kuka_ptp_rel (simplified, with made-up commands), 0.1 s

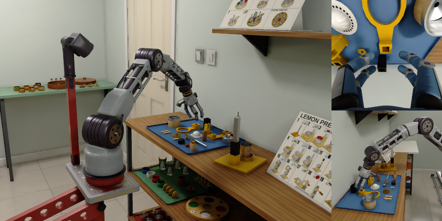R joints -30 48 70 -19 43 -47, 1004 345 907, 41 -2 -91, 1 100 -1, 53, tips 19 -35 146, 18 35 146, -18 34 146, -18 -34 147. Torso joints 346. Base. Camera -102 -1180 1449, 49 83 -26, 86 -50 1

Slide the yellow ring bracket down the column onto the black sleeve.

PTP_REL {A1 0.04, A2 0.39, A3 0.34, A4 -0.29, A5 -0.72, A6 0.34}
GRIP(55.3)
